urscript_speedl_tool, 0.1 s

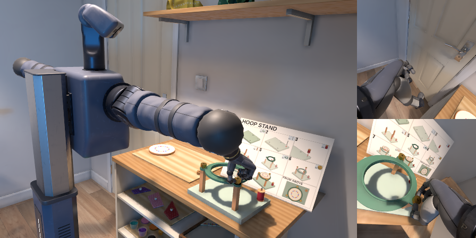R 233 470 875, -1 100 0, 89 1 46, 9, tips 17 29 106, 18 63 108, 7 44 63, -10 42 56, -22 41 51. L -357 388 1522, 64 71 31, 44 0 -90, 39, tips 15 -10 115, 15 -84 116, 6 -43 74, -10 -40 66, -21 -39 60. Base. Camera 600, 1 26 96, 100 -4 0

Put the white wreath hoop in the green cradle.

speedl(in_tool([-0.001, -0.004, 0.000, -0.01, 0.03, 2.04]), a=5) # right
rq_move(255) # right
set_thumb([0.000, 0.000, 0.000]) # right
set_index([0.000, 0.000, 0.000]) # right
set_middle([0.000, 0.000, 0.000]) # right
set_ring([0.000, 0.000, 0.000]) # right
set_little([0.000, 0.000, 0.000]) # right
speedl(in_tool([0.000, 0.000, 0.000, 0.00, 0.00, 0.00]), a=5) # left
rq_move(152) # left
set_thumb([0.000, 0.000, 0.000]) # left
set_index([0.000, 0.000, 0.000]) # left
set_middle([0.000, 0.000, 0.000]) # left
set_ring([0.000, 0.000, 0.000]) # left
set_little([0.000, 0.000, 0.000]) # left
set_base([0.000, 0.000, 0.00])
